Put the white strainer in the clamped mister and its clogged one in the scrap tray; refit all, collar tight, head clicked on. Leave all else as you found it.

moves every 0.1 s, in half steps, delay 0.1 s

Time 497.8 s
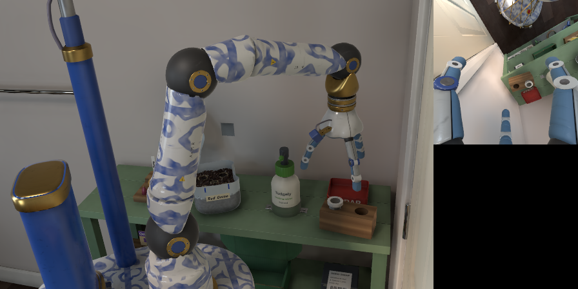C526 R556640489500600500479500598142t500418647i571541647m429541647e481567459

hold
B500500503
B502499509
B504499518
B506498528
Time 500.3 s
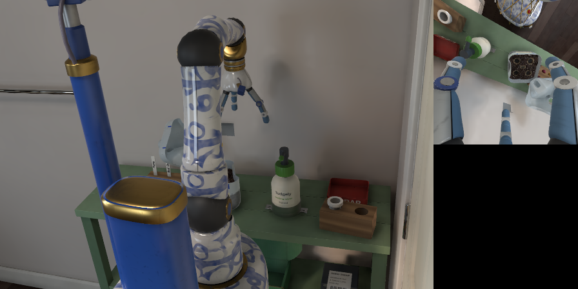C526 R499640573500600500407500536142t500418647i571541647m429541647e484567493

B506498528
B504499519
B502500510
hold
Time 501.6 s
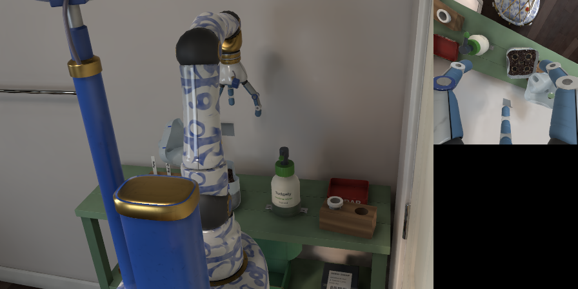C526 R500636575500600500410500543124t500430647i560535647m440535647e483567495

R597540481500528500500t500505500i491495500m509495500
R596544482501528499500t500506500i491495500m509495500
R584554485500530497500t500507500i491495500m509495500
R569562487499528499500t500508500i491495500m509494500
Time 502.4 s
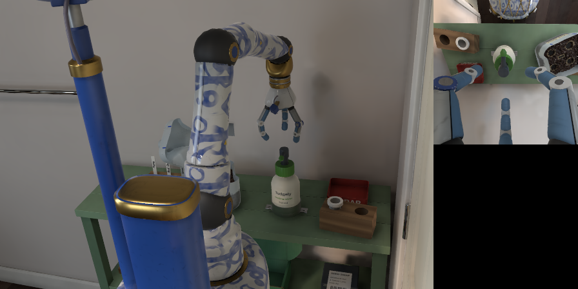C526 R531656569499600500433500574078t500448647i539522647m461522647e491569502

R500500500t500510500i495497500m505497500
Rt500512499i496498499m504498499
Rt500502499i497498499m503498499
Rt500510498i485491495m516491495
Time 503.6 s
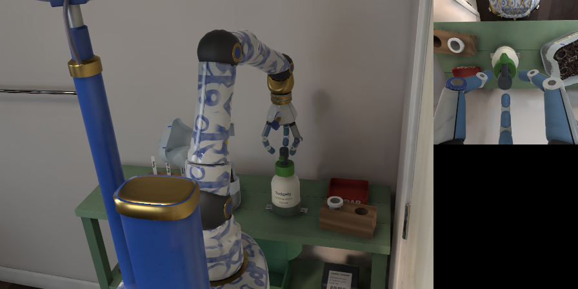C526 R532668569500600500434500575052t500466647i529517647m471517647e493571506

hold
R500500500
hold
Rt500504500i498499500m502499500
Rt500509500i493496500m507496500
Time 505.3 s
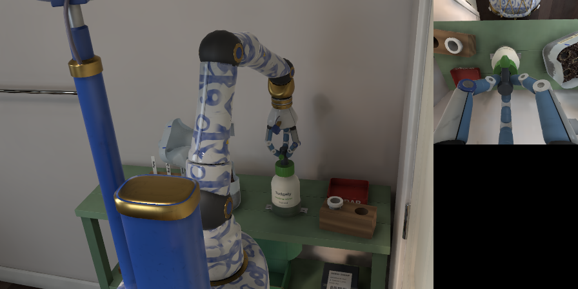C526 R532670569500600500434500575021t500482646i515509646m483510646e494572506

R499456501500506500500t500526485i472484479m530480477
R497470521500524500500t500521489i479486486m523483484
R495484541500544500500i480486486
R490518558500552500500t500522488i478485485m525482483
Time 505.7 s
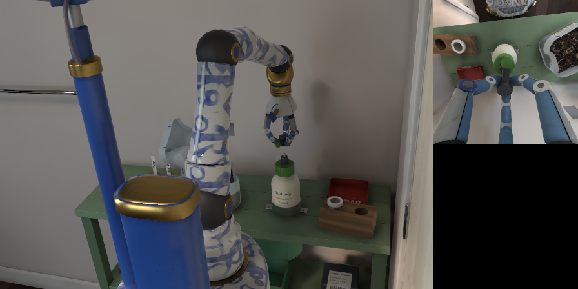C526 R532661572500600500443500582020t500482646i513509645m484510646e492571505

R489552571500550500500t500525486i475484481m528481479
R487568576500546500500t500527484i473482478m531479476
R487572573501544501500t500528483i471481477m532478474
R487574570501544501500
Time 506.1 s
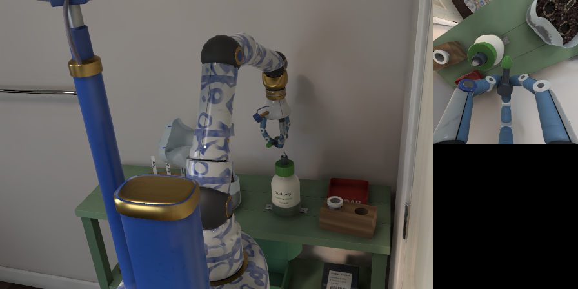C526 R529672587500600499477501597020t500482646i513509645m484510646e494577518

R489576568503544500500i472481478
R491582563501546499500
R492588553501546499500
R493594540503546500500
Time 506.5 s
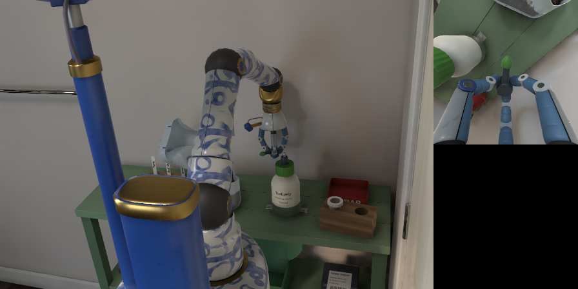C526 R527689600500600499510501599019t500482646i513509645m484510646e495589533

R494596527503544500500
R498590514503528500500
R499584504503512500500e500542530
R501566499m531477475
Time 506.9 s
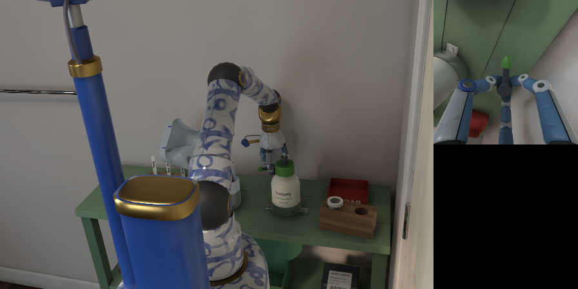C526 R526710605500600500535500594019t500482646i513509645m484510646e495603545

R501548499
R501534499
R500526500t500524487i479483485m525480481
R499514499t500521489i482485488m522482484
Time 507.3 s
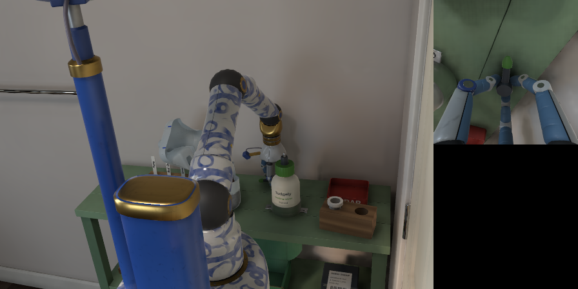C526 R526718605500600500536500593019t500482646i513509645m484509646e495607547

hold
Rt499523488i480484486m524481483
Rt499526485i477482482m527480479
Rt500521489i481486487m523484485
Rt500507497i493495496m508494496
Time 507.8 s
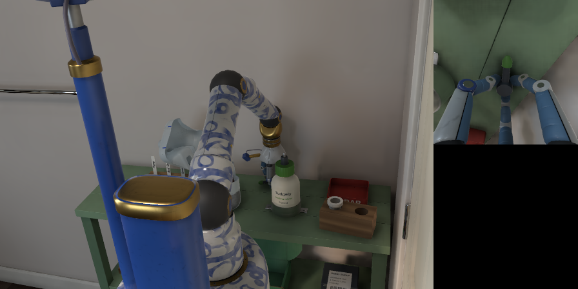C526 R526719605500600500535500593020t500481646i514509645m484510646e495608547

R500500500t500499500i501500500m499500500
Rt500499500i501501500m499500500
R500500500t500498500i501501500m499500500
R500498500t500498500i501501500m498501500
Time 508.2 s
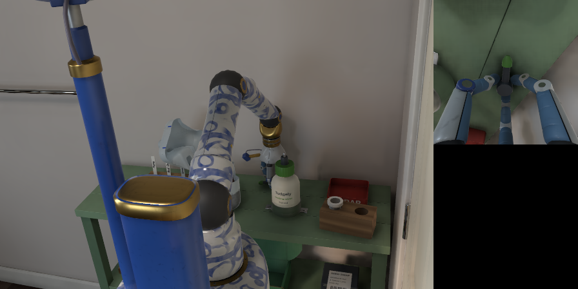C526 R526719605500600500535500594024t500479647i516510646m482511646e495608547

R500492500500502500500t500495500i505503500m495502500
R500476500500516500500t500489500i511506501m490506500
R500456500500534500500t500486500i515508501m487508500
R501430496500554500500t500483499i517509500m485509500
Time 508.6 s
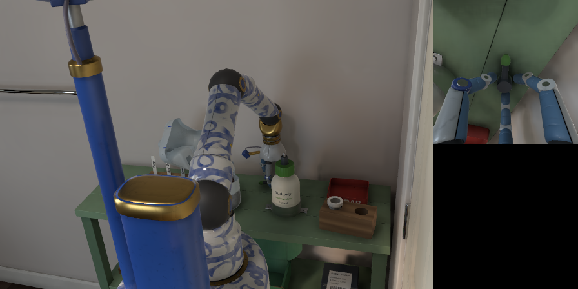C526 R526714605500600500547500588046t500468647i525515647m473516646e494605546

R501412493500568500500t500487500i513507500m488507500
R502404483500578500500m493504500
R503402473499584501500i504502500
R507404463499586501500
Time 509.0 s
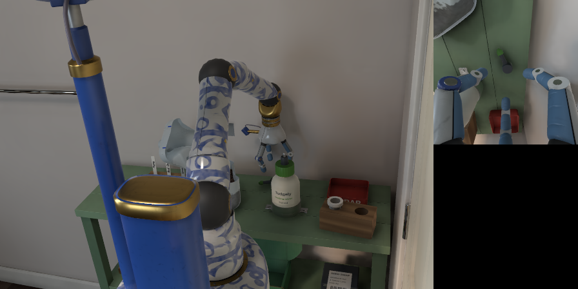C526 R526697603500600501582499557071t500456647i537522647m462522647e489598542

R508408456499586501500
R509410449499584501500
R509412446499584499500
R509414443499584499500
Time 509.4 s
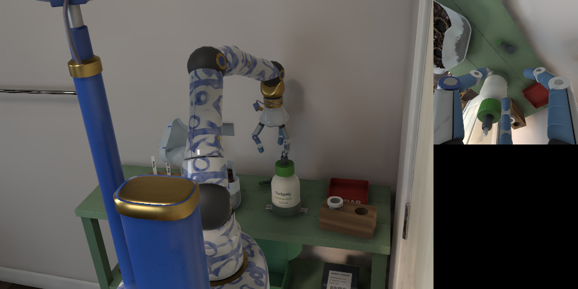C526 R528677593500600501600500497073t500455647i538522647m462522647e484587532

R509414443499582501500
R510414442499584501500e478468456
R510418442497588500500
R508432444497592500500
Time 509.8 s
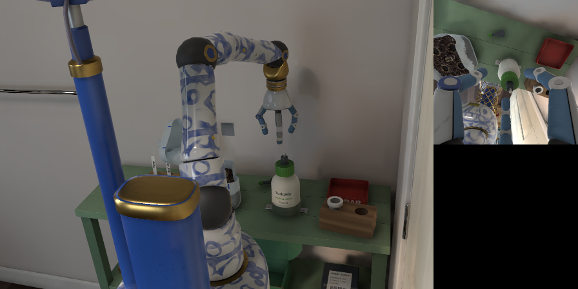C526 R530659581500600501579501439073t500455647i538522647m462522647e479578521

R509452449497596500500
R508484459499598501500
R506516470499596501500
R502556483497592500500
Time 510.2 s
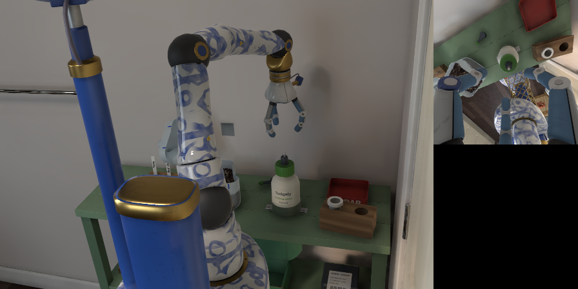C526 R532651571500600501520501402073t500455647i538522647m462522647e476574514

R501582493497588500500
R501588499499578499500
R501580499500564500500e478534548
R500572500500554500500e483532545
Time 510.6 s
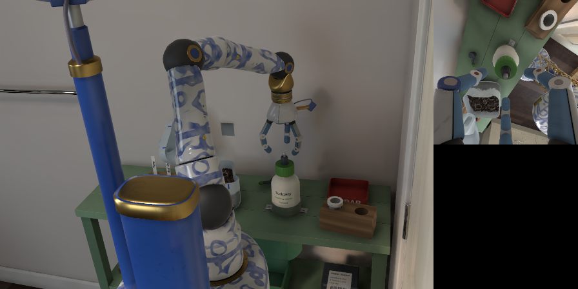C526 R532668569500600500460500409073t500455647i538522647m462522647e472578521

R499568501501542499500e490530537
R500556500501524499500
R499542499
R500522500
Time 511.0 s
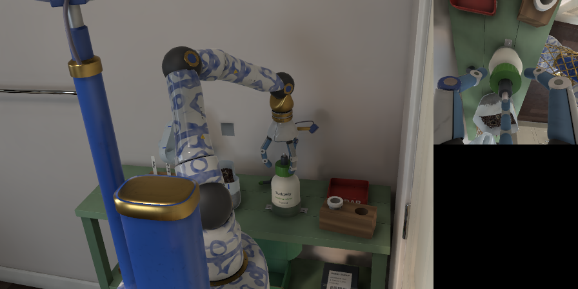C526 R532681569500600500437500422073t500455647i538522647m462522647e469584529

R501508499
hold
hold
Rt500503500i498498500m502498500
R501500501t500509500i493496500m507496500
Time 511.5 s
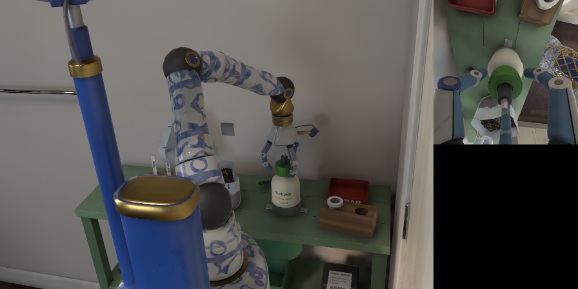C526 R532683569500600500438500422073t500455647i538522647m462522647e470585530

Rt500506500i496497500m504497500
R503500500500498500500t500509498i489494498m511494498
Rt500503500i498499500m502499500
R501498499500498500500t500505500i496498500m504498500
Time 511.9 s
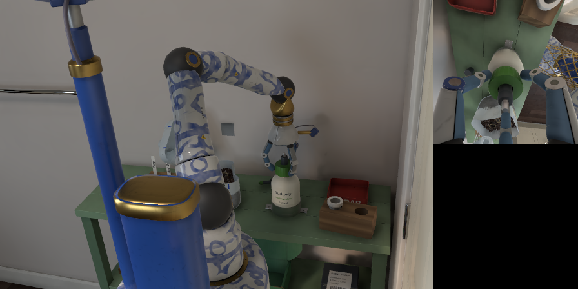C526 R533684569500600500438500421055t500464646i530518646m469518646e470585530

R500498500500496500500t500508498i491495498m510495498
R500500500500488500500t500519493i476486490m524486490
R500500500500452500500t500529487i466480480m535480480
R500498500500412500500i466479480m536480479
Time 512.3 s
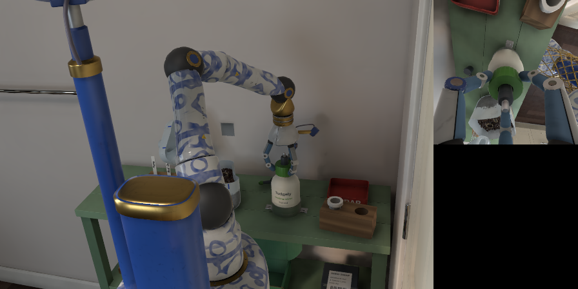C526 R533684569500600500451500413051t500467646i527519646m469515646e471584529

R500496500500392500500i470477481m537483480
R499496499500388500500i471477482m537484480
R499496499500388500500i471478483m536484481
R500496500501388499500
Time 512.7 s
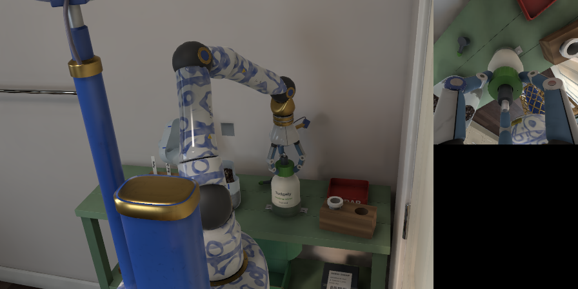C526 R533684569500600500519500402050t500467646i528517646m471516646e476581526

R500496500501388499500
R501494499500388500500
R501494499500390500500t500526489i469479482m533483482
R501494499500390500500
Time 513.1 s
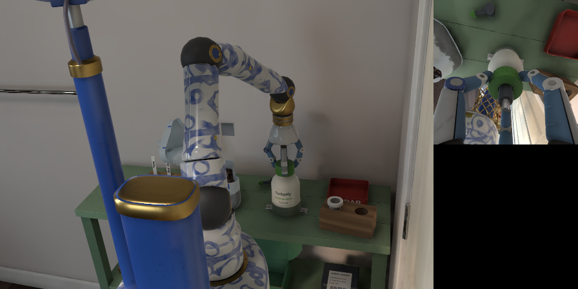C526 R532683569500600500585500448051t500467646i529517646m471516646e482578521

R501494499500390500500
R501494499500390500500
R501494499500388500500
R501494499500390500500
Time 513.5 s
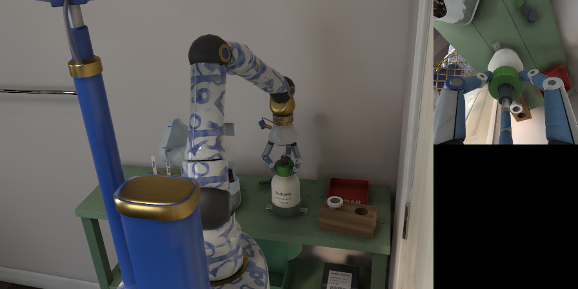C526 R532683569500600500596500527051t500466646i529517646m472516646e487576518

R501494499500390500500
R501492499500390500500
R501492499500390500500
R500492500500388500500
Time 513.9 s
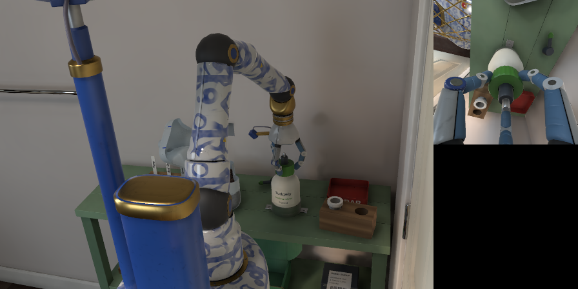C526 R532683569500600500547500588051t500466646i529517646m472517646e491575515

R501492499500388500500i468481482m531483483
R501492499500388500500
R501492499500390500500
R501492499500390500500e508496491
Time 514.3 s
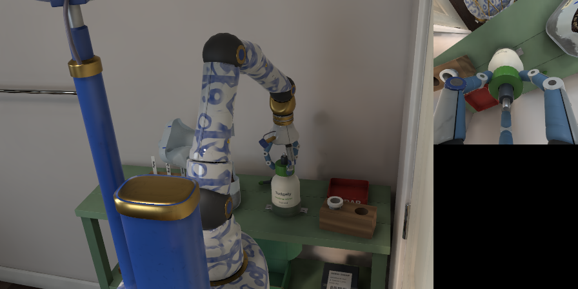C526 R532683569500600500466500594051t500467646i529517646m472517646e495575512

R501490499501390499500t500525490i469480483
R500490497501390499500
R501490499500390500500
R501490499499390499500
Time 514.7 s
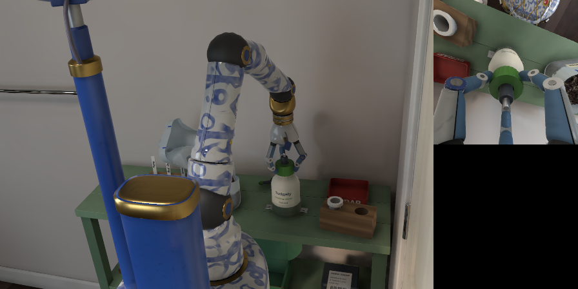C526 R532683569500600500408500540051t500467646i529517646m472517646e498574510

R501490499501390499500
R501490499500388500500t500524490m530482483
R501490499500390500500
R501490499501394499500
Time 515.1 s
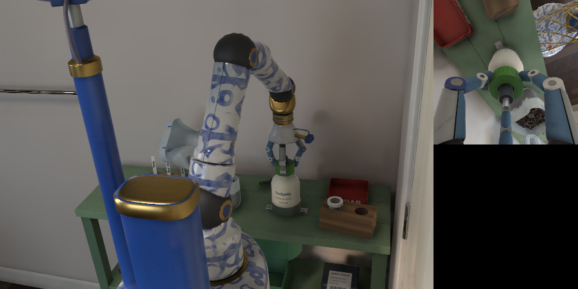C526 R532683569500600499408499460051t500467646i529517646m472517646e502574509

R503490497501412499500
R501490499500432500500
R500492497500440500500e537504477
R501492499500448500500e568512462
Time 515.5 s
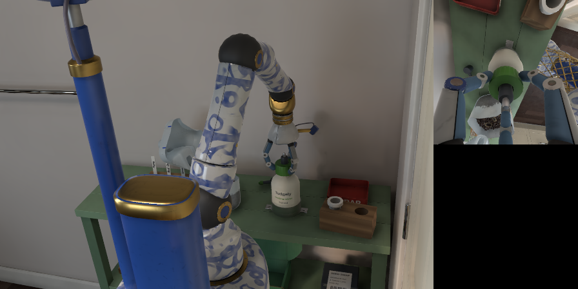C526 R532683569500600499448499415051t500467646i529517646m471516646e504575507

R503490497500470500500e551510468
Rt500526489m532483482
R501490499
hold
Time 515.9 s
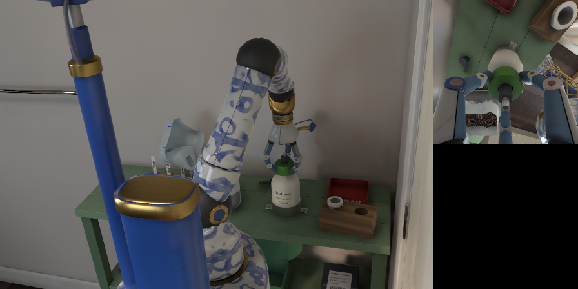C526 R532683569500600499465499406051t500466646i528517646m471516646e514577502

Rt500518494i478485490m524488490
R501492499t500505499i493495498m508496498
R501494499t500499500i501500500m499500500e505500494
R501496499500504500500t500499500i501501500m499500500
R501498499t500499499i501501499m499501499
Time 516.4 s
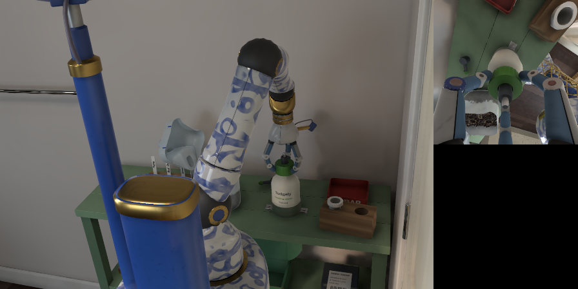C526 R532682569500600500465500406055t500464647i529518647m468517647e515577502

R500502500500506500500t500498499i502501499m500501499
R500504500500516500500t500495500i506503500m497503500
R500502500500554500500m496503500
R499500499500590500500
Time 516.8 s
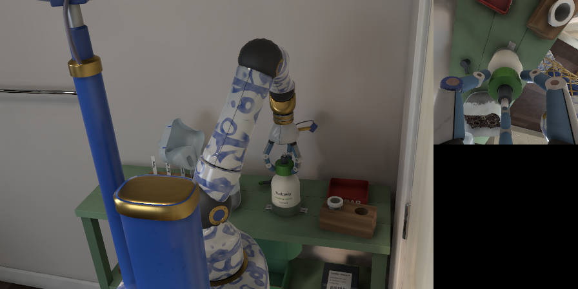C526 R533683569500600500455500411062t500461646i533520646m466519646e515577502

R499500499500608500500i502500500
R500500500500610500500m500501500
R500498500501610499500
R499498501501610499500
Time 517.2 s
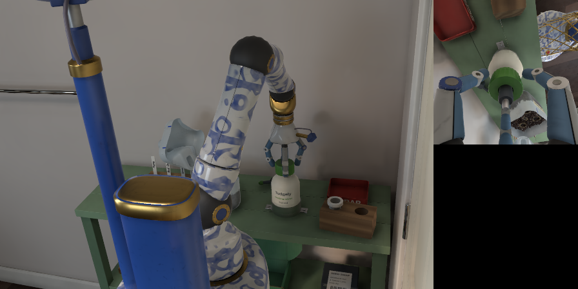C526 R533683569500600500405500468067t500459646i535521646m464521646e510576504

R500500500500612500500
R500500500501610501500
R500498500500610500500
R499498499500610500500
